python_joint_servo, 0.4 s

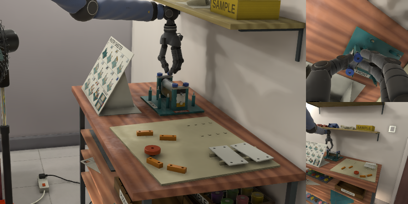R joints 53 6 5 36 63 -87 34, 990 -458 907, -1 -5 -100, -26 -97 5, 16, tips 0 -20 176, 15 18 178, -15 19 178. Torso joints 931. Base. Camera -1007 -1558 1464, 82 49 -30, 52 -85 4
arm.servo_j([0.918, 0.107, 0.079, 0.623, 1.106, -1.514, 0.593])
arm.gripper.move(0.016)
arm.move_thumb(0.000, -0.020, 0.176)
arm.move_index(0.015, 0.018, 0.178)
arm.move_middle(-0.015, 0.019, 0.178)
torso.move(0.931)
base.move(0.000, 0.000, 0.000)

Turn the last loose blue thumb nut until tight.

arm.servo_j([0.799, 0.147, 0.022, 0.842, 0.812, -1.628, 0.126])
arm.gripper.move(0.023)
arm.move_thumb(0.000, -0.023, 0.176)
arm.move_index(0.015, 0.022, 0.178)
arm.move_middle(-0.015, 0.022, 0.177)
